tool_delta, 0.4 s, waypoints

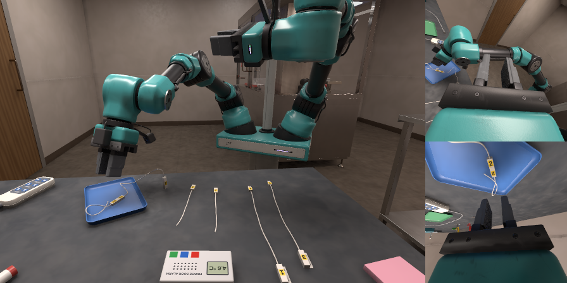R -244 229 491, -17 92 -36, 90 0 -43, 22. L 17 -53 543, -87 -1 49, 45 -38 81, 26. Camera 323, 0 31 95, 100 0 0

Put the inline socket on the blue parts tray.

R502500445500500500500 L500500500
